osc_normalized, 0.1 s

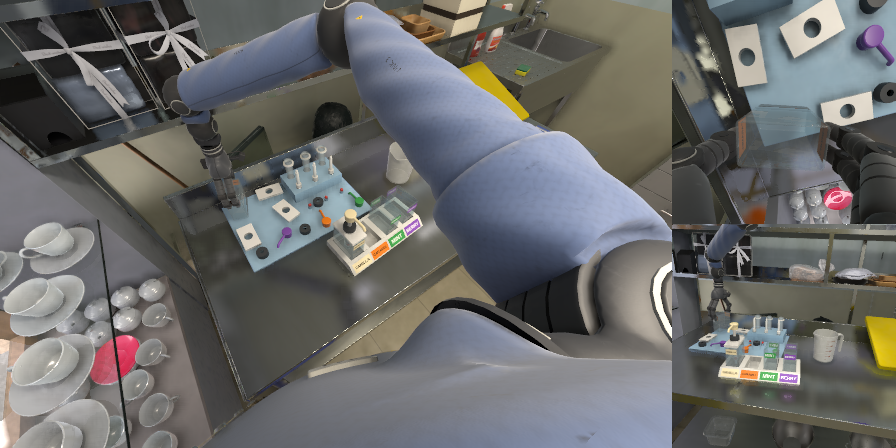R 866 53 130, 1 0 -100, -99 17 0, 97, tips 0 -62 177, 15 57 178, -15 57 178. Head -24 53. Camera 128 -32 807, 54 -24 -80, -40 -92 0

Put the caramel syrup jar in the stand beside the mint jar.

[-0.055, -0.071, 0.096, -0.006, 0.002, 0.007, -0.08, 0.000, 0.000, 0.000, 0.000, 0.000, 0.000, 0.000, 0.000, 0.000, 0.000, 0.000]
